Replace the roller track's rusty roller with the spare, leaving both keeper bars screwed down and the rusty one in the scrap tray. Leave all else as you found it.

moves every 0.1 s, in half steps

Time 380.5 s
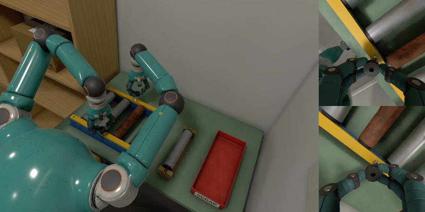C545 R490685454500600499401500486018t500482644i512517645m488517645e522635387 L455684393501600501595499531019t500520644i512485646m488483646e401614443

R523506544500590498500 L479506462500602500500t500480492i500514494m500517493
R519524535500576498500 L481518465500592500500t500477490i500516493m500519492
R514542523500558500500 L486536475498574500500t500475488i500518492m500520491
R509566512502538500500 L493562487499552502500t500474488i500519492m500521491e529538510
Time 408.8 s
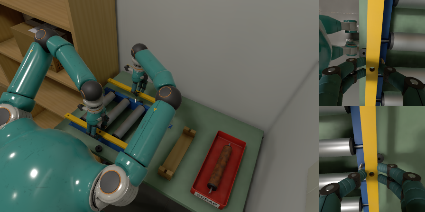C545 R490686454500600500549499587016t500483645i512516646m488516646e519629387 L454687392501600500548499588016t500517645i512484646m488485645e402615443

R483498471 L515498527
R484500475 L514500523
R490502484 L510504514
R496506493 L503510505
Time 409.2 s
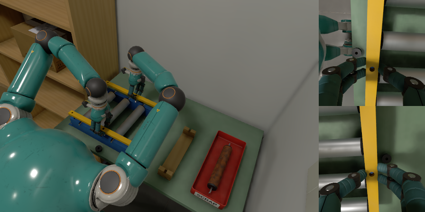C545 R487687450500600501549499587016t500483645i512516646m488516646e522628384 L457688396501600500548499588016t500517645i512484646m488485645e401617444

R500512498498500500500 L500514502
R500516498 L500516500
R500518500 L500516500
R500518500 L500518500
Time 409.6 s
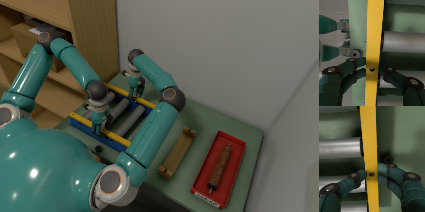C545 R487691450500600500549500587016t500483645i512516646m488516646e522630385 L457692396501600501548499588016t500517645i512484646m488485645e402619445

R500518500 L500518498e506502499
R500516498 L500516498
R500514498 L500512500
R500510500 L500510500
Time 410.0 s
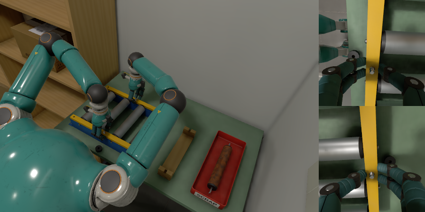C545 R487694450500600500549500587016t500483645i512516646m488516646e523632385 L457695396501600501548499588016t500517645i512484646m488484645e403620445

R500506500 L500506500
hold
hold
R500500500t500516493i500486494m500486495 L500500500t500481492i500515494m500515494
Rt500506498i500495498m500495498 Lt500493497i500505498m500505498
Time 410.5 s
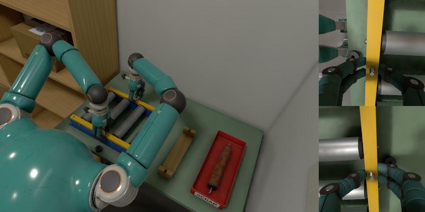C545 R487695450500600500549500587016t500483645i512516646m488516646e523632385 L457696396501600501548499588016t500517645i512484646m488484645e403620446

Rt500499500i500501500m500501500 Lt500501500i500499500m500499500
Rt500498500i500502500m500502500 Lt500502500i500498500m500498500
Rt500498500i500503500m500503500
Lt500501500i500499500
R500498500t500497500i500504500m500504500 L500498500t500504500i500496500m500496500
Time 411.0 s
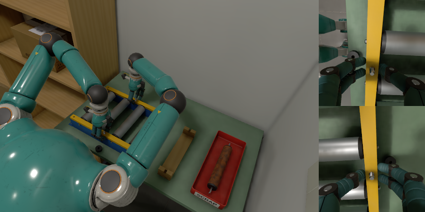C545 R487695450500600500549500587022t500479645i512519646m488519646e523632385 L457696396501600501548499588021t500520645i512482646m488482646e403620446

R500484500t500492500i500509500m500509500e495486497 L500484500t500510500i500491500m500491500
R500468500500498500500 L500468500500502500500t500508501i500491501m500491501
R500462502500492500500t500494500i500506500m500506500 L498458499500506502500
R503464505500482500500 L497458497500514502500t500502500
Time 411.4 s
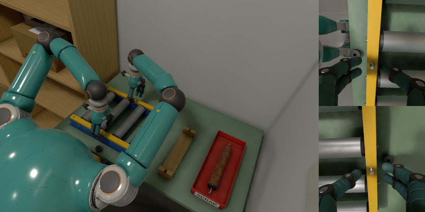C545 R487689450500600500547500588038t500472645i512527647m488527646e522629385 L456690396501600501550499587038t500529646i512473647m488473646e402618445

R507476513500454500500 L495472489500542500500m500498500
R511488520500426500500 L491488481500570500500i500499500
R514498523500410500500e489514513 L487496479500590500500e510514506
R516500525500402500500e487514513 L486500477500600500500e512518507
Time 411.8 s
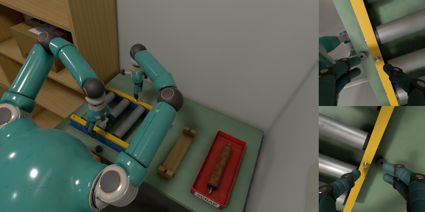C545 R490686454500600500499500600040t500471645i512528647m488528646e520631387 L455686392501600500584499554041t500530645i512472647m488472647e402619445

R514502525500398500500e485518516 L486502475500602500500e518524506
R514506525500398500500e485520516 L488504474500602500500e520526506
R513508521500406500500e489518513 L489508478500596500500e520526506
R510514516500418500500e490516511 L490514482500584500500
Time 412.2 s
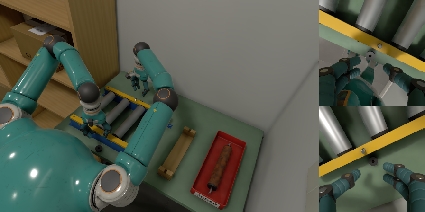C545 R493687459500600499432501573040t500471645i512528647m488528646e517635390 L452687387502600500598498482041t500530645i512472647m488471646e406625447

R504520509500442500500 L496520491500558500500
R503522503502466500500 L499522496500534500500
R500514500502484500500 L500514500500516500500
hold
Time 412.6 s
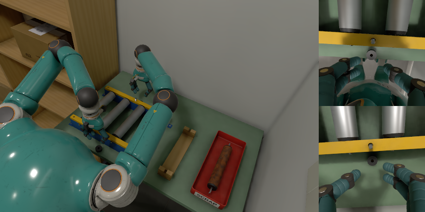C545 R494691460501600499413501549040t500471645i512528647m488528646e517638391 L451690386502600500588498452041t500530645i512472647m488471646e409629448

L500500500
R500500500
R500502500 L500502500
R500514500 L500514500
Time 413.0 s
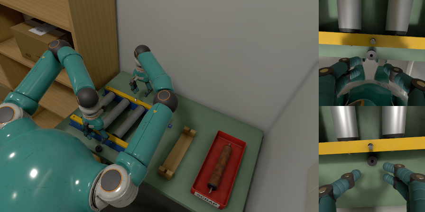C545 R493691460501600500413501549040t500471645i512528647m488528646e517638391 L451691386502600500588498453041t500530645i512472647m488471646e409629448

R500528502 L498530500
R500550502 L498550500
R500566500 L500564498
R500562500 L500558498
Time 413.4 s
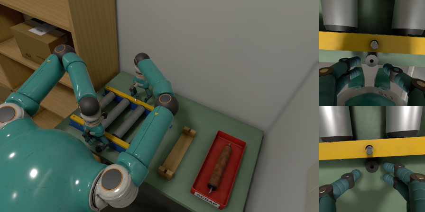C545 R493703460501600499413501549040t500471645i512528647m488528646e519643391 L451703385502600500588499453041t500530645i512472647m488471646e412635449

R500548500t500504500i500496500m500496500 L500546500t500496500i500505500m500504500
R500534500t500511500i500488500m500488500 L500534500t500489500i500512500m500512500
R502524500t500511500 L500524500t500489500m500512500
R500512500t500503499i500497499m500497499 L500512500t500496499i500504499m500503499
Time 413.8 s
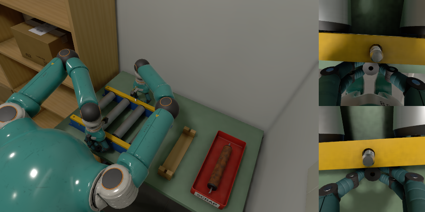C545 R494709460501600500413501549024t500479645i512520647m488520647e520648392 L451709385502600500588498453024t500521645i512480647m488480647e413641450

Rt500511496i500491497m500491497 Lt500488496i500510497m500509497
R500502500t500521491i500484494m500484494 Lt500478490i500517493m500516493
Rt500526488i500480492m500480492 Lt500474487i500521491m500521492
R500498500 L500498500t500475488e498494500
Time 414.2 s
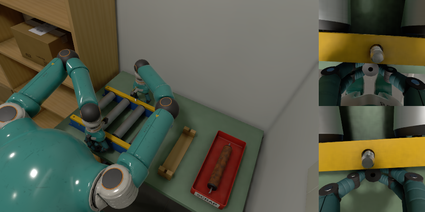C545 R493710460501600500413501549018t500482644i512518646m488518646e520648392 L451710385502600500588498453019t500518644i512483646m488481646e414641450

R500484500t500525488i500480492m500480492 L500482500t500475488i500521492m500521492e495482497
R500464500e494476499 L500460500e491472496
R500434500e491462496 L500432500e482454494
R498414500500498500500e486454495 L500414500500498500500
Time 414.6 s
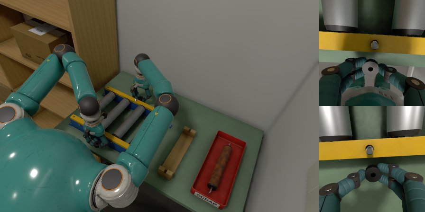C545 R494699460501600500413501549018t500482644i512518646m488518646e519643391 L451698385502600500588498453019t500518644i512483646m488481646e411635449

R498420499500486500500 L503420503500480500500
R495438495500468500500 L506438507500458500500
R491458490500440500500 L509462512498428500500
R488472484500414500500 L512476516498404500500
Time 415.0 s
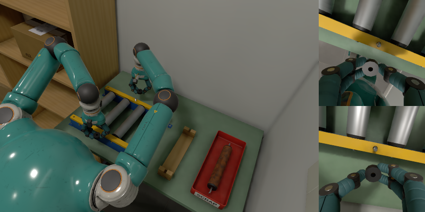C545 R492687459501600500401501517018t500482644i512518646m488518646e517637390 L452686387502600500600498492019t500518644i512483646m488481646e406625447

R488482482498402500500e507492494 L513484520500394500500e482460484
R488488482498398500500e507494494 L515488519500390500500e484460483
R486492483500398502500e511500495 L514494517500392500500e487468487
R485496481500396502500e513504495 L512498518500390500500e489472486
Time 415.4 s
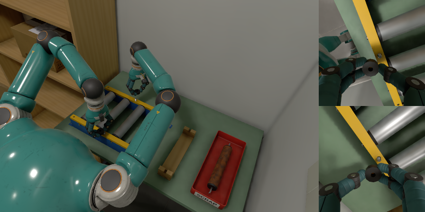C545 R489684455500600499418500443018t500482644i512518646m488518646e519636389 L455684391501600501573499568019t500518644i512483646m488481646e403617444

R485500481500396500500e511504495 L512500518500390500500e488470484
R486500483500396500500e509506496 L515500519500390500500
R486500483500398500500e509506496 L515500519500392500500
R488500484500406502500e510506498 L512500516500398500500e498500500
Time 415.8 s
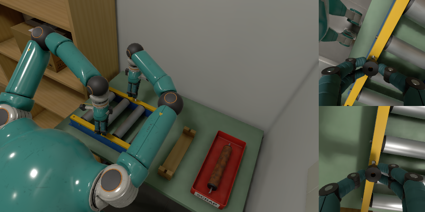C545 R486684451501600500480500402018t500482644i512518646m488518646e522637388 L458684395500600501500499600019t500518644i512483646m488481646e401611441

R491502488500428502500 L509500512500420498500
R494502493500454500500 L506502509500448500500
R497500495500476500500 L503500505500474500500
hold
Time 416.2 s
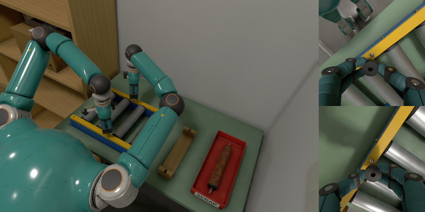C545 R485685449500600500511500401018t500482644i512518646m488518646e523638388 L459684397500600500467500594019t500518644i512483646m488481646e401612441

R500500500 L500500500
hold
R500500502
R505500503 L493500498
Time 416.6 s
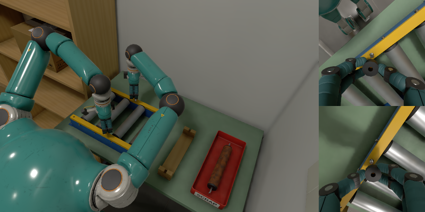C545 R485685450500600500511500401018t500482644i512518646m488518646e523638388 L459685397500600500467500594019t500518644i512483646m488481646e401612441

R509502504 L489502496
R512506505 L487506497
R511508504 L489508496
R507510502 L494510499
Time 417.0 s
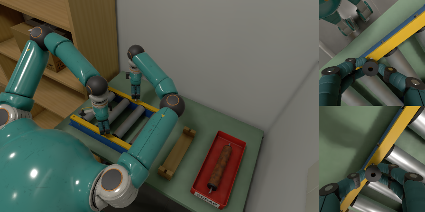C545 R487686450500600500511500401018t500482644i512518646m488518646e524639387 L457686396501600500467500595019t500518644i512483646m488481646e399612441

R502512501 L498512499
R500514500500506500500 L498514499500506500500
R500514500500514500500 L500514500500514500500
R502512500500520500500 L500512502500518500500
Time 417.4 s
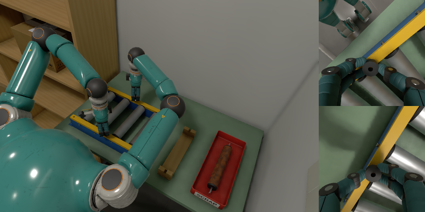C545 R487689451500600500504500400018t500482644i512518646m488518646e524641388 L457689396501600500474500596019t500518644i512483646m488481646e400613442

R502510500500522500500 L500510500500522500500
R500510500500526498500 L500510500500528500500
R500508500500528498500e498496500 L502508500500528500500
R500506502500518500500e498494500 L502504500500518500500
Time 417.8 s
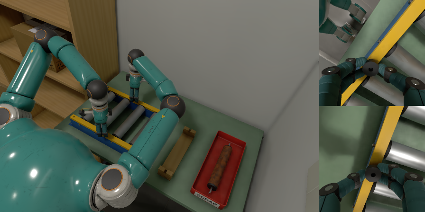C545 R487690450501600499485499401018t500482644i512518646m488518646e524641388 L457690396501600500492500600019t500518644i512483646m488482646e401616443

hold
hold
R500502500500528500500i500479491m500479491 L500504500500528500500
R500502500500560500500 L500504500500560500500i500521490m500521491
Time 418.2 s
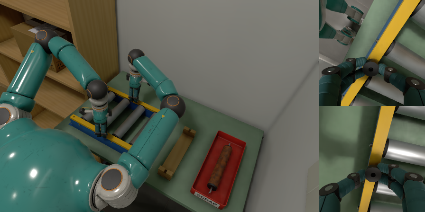C545 R487691450501600499469500405018t500482644i512518646m488517645e524641387 L457690396501600500508500600019t500518644i512483646m488482646e401617444

R500502500500586500500 L501504498500586500500
R500502500500602500500t500525487i500478491e499488496 L500504498502602500500e507526513
R500502500500610500500 L500504500502610500500
R498502500500612498500 L500504498500612500500t500473487i500521491m500522491
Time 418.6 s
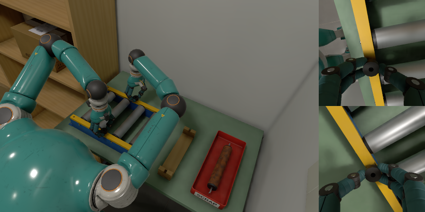C545 R488691450500600499412500453018t500482644i512517646m488517645e524639387 L457690396502600501575498567019t500519644i512484646m488482645e402623447

R498502500500612498500e498488499 L500504498500614502500e509530512
R498502500502612500500 L500504500500614502500
R498502500502612500500e499486496 L500502500500614500500
R497500503500614500500 L498502500500614500500
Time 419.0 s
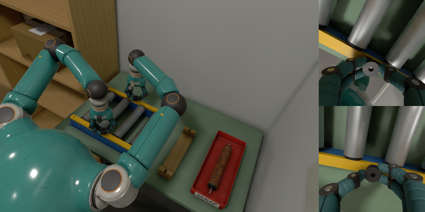C545 R488691450501600500406501535018t500482644i512517646m488517645e524636386 L457690396501600500599499487019t500519644i512484646m488482645e404629450

R497500503500612500500 L498502500500612500500e506528509
R497500503502612500500e495484497 L498502500500612500500
R499500502502612500500 L498502500500612500500
R499500502500612500500e493482498 L500502500500614500500
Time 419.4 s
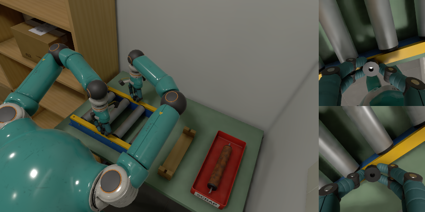C545 R488691450501600500454500589018t500481644i512517645m488516645e524633385 L457690396501600499565499424019t500519644i512484646m488482645e406636451

R499500502500612500500 L500502502500614500500
R499500504502612500500 L500502502500612500500e507524504
R499500504502612500500 L500502502500612500500
R501500504500612500500e489482498 L500502502500612500500
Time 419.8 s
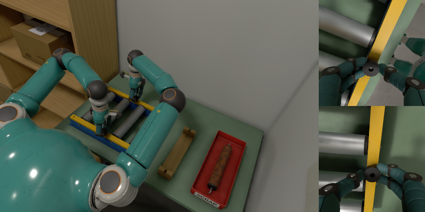C545 R487691449501600500546500589018t500481644i512516645m488517645e522630385 L457691396500600499475499403019t500519644i512484646m488482645e408642452

R501500504500612500500 L502500501500612500500
R501500504502614500500 L502500501500612500500
R500498502502612500500e491480496 L502500501500610500500e502502500
R502498501502612500500 L502500501500612500500e500488498
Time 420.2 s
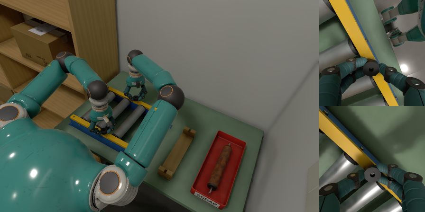C545 R487691449501600500597499524018t500481644i512516645m488517645e521626384 L456690396500600500411500455019t500519644i512484646m488482645e410646452

R502498501502612500500 L504500499500612500500e500490498
R502498501502610501500t500521491i500485494m500485494 L504500499500610500500t500480491i500515494m500516494e500496500
R502498501502594501500t500507497i500495498m500495498 L504500499500592500500t500493497i500505498m500506498e502502501
R504498501500566500500t500499500i500501500m500501500 L504500499500566500500t500501500i500499500m500499500
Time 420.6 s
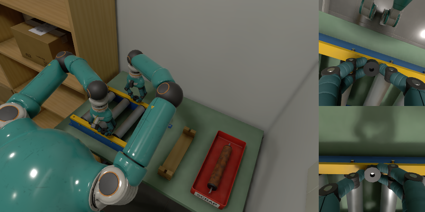C545 R487691450501600501590500457019t500481644i512517646m488517645e519622383 L456691396500600500402500521020t500520644i512484646m488482646e410646452

R504496499500510500500t500498500i500502500m500502500 L504498499500512500500t500501500i500498500m500498500
R502496500500454500500t500498500i500503500m500503500 L502498500498454500500t500502500i500497500m500496500
R502496500500414498500t500497500i500504500m500504500e507512502 L502498500498414500500t500502500i500496500m500496500e489472498
R500498500500392498500t500495500i500506501m500506501 L500498500500392500500t500505500i500493501m500495501
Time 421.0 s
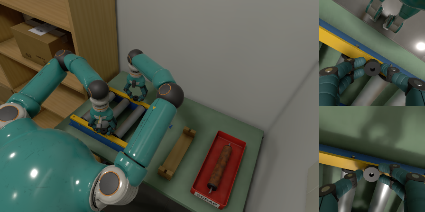C545 R488690450501600501600499490028t500476645i512521646m488521646e519623383 L457690396499600499401499488028t500524645i512480646m488478646e409644452

R500500498500384498500t500495500i500506501e511518504 L500498498502382500500t500505501i500493501m500495501
R500502500498384500500t500497501m500504501 L500500500500382500500t500504500
R500502500498382500500e507516504 L500500500500382498500t500501500
R500500500500380500500 L498500500500380500500
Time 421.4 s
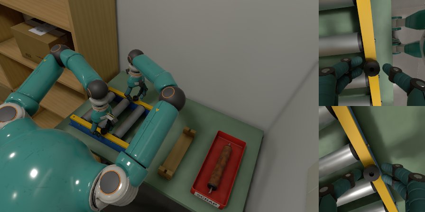C545 R488690450501600500570499571036t500472646i512525647m488525647e522627384 L457690396500600499447500415037t500528645i512474647m488474647e407637451

R500498500500382498500t500501500i500501500m500501500 L498500500500382500500e488466493
R500500500500382498500 L500500500500382500500
R500502500500382500500e505516505 L500500500500382500500
R500502500498382500500 L500500500500382500500
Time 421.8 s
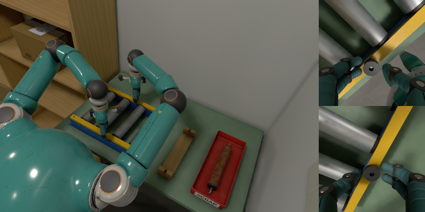C545 R488690450501600501489499599036t500472646i512526647m488526647e523631385 L457690396500600499533499405037t500528645i512474647m488474647e405630450

R500500500498382499500e505514503 L500500500500382500500e489466488
R500498500500382500500 L500500500500382498500
R500500500500384500500e504510501 L500500500500382500500
R500502500500382498500 L500500500500382500500
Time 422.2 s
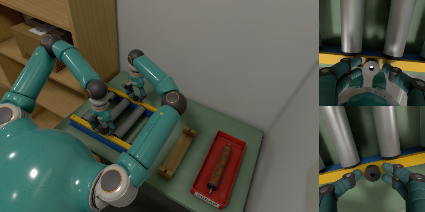C545 R488690450501600501416501554036t500473646i512526647m488526647e524634385 L457690396501600500594499467037t500528645i512474647m488474647e403623447

R500500500500382500500 L500498500500384500500e491462481
R500500500498382500500 L500500500500382500500
R500500500500382498500e502512501 L500500500500380500500
R498500500500384500500 L500500500500384500500
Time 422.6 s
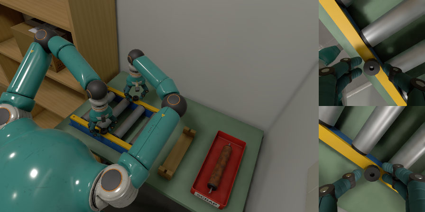C545 R488690450501600500402501479036t500473646i512526647m488526647e525638386 L457690396501600500591499542037t500528645i512474647m488474647e401616443

R500500500500382500500e502508501 L500500500500382500500e494464477
R500502500500382500500 L500500500500382500500
R500500498500382498500 L500500500500382500500
R500500500500384498500t500505500i500496500m500496500e502508500 L500500502500384500500t500496500i500504500m500504500
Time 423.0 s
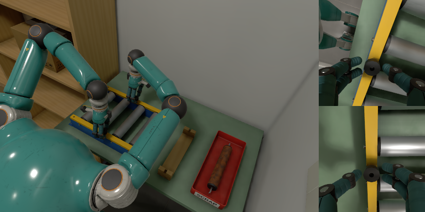C545 R488690449501600500465501406036t500473646i512526647m488526647e525640387 L457690396501600501513499599037t500528645i512474647m488474647e400608438

R500502500500402500500i500490500m500490500 L500500500500402500500t500489500i500505500m500505500e501490494
R500500500500424500500t500505500i500495500m500495500 L500500500500426500500i500505500m500505500e503516512
R500500500500456500500t500501500i500495500m500495500 L500502500500458500500t500496500i500505500m500505500
Rt500504499i500498499m500498499 Lt500502500i500505500m500505500
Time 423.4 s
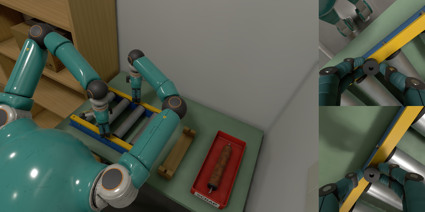C545 R488690450501600500511500401025t500477646i512519647m488519647e526641387 L457690396500600501468499595024t500521646i512480647m488480647e400608438

Rt500516494i500489496m500489496 L499500496500498500500t500498500i500501500m500501500
Rt500526488i500481492m500481492 Lt500487495i500507497m500507497
R500500500500506500500t500526488m500482493 L500500500500506500500t500475490i500515494m500514494
R500500498500530500500t500527487i500482493m500481492 L500500498500530500500t500471486i500519492m500518492
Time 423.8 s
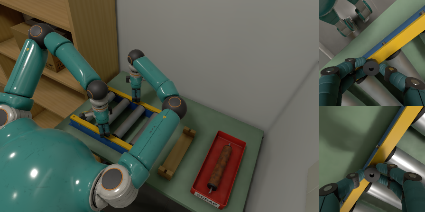C545 R488690450501600501506501400018t500480645i512515645m488516645e526641387 L457690396500600501472499596020t500520645i512482646m488483645e400608438

R500500498500560500500 L500498498500560500500t500473487
R500498498500588500500t500527487m500480492e498488499 L499498496498588500500i500520492
R500498498500608500500 L499498496500610500500t500474488i500519492m500517494
R500500498500616500500 L497498497500618500500m500516494
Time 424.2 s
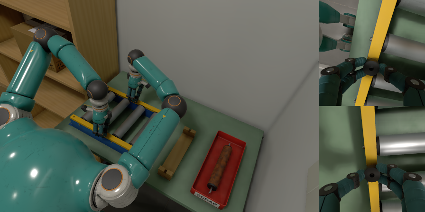C545 R488690450501600500450501414018t500481645i512515645m488516645e525640387 L457690396501600500529499596019t500519645i512482646m488484645e401614442

R500498498500618500500e497484497 L498498499500620500500
R500498498500618500500t500525488i500483493m500481492 L498498499500620500500t500475489
R500500498502618500500 L498498499500620500500t500476489i500518493e508532515
R500500500502618500500 L498498499502622500500m500515494
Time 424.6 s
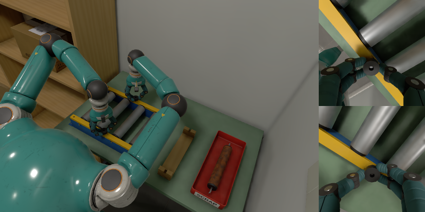C545 R488690450501600500400501495018t500481645i512515645m488516646e525637386 L457690396501600500596499528019t500519645i512482646m488484646e402622447

R500498500500618500500t500524489m500482493e497488497 L498498500502620500500
R500498500500620502500 L498498500500620500500t500477489
R500498500502618500500e497482495 L498498500500620500500e507530511
R500498500500618500500 L500498502500620500500
